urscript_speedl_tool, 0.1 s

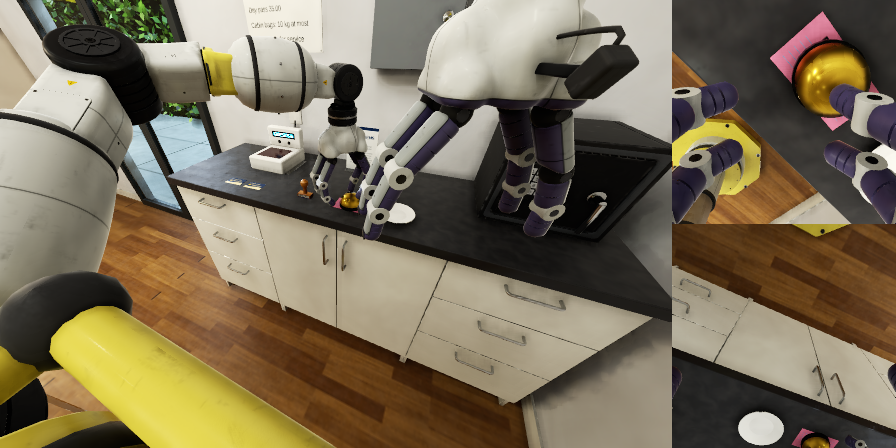R 165 191 274, 0 100 0, -100 0 -3, 202, tips 29 -117 235, 29 116 235, -29 116 235, -29 -116 235. L 21 403 701, 1 100 2, 90 -2 43, 80, tips 29 52 234, 29 -53 234, -29 -53 235, -29 53 234. Camera 1409, 0 61 79, 100 0 0

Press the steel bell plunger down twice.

speedl(in_tool([0.000, 0.000, 0.000, 0.00, 0.00, 0.00]), a=5) # right
rq_move(0) # right
set_thumb([0.000, 0.000, 0.000]) # right
set_index([0.000, 0.000, 0.000]) # right
set_middle([0.000, 0.000, 0.000]) # right
set_ring([0.000, 0.000, 0.000]) # right
speedl(in_tool([0.069, -0.039, -0.097, 0.00, 0.00, 0.00]), a=5) # left
rq_move(170) # left
set_thumb([0.000, -0.059, -0.002]) # left
set_index([0.000, 0.060, 0.000]) # left
set_middle([0.000, 0.061, 0.000]) # left
set_ring([0.000, -0.055, 0.000]) # left
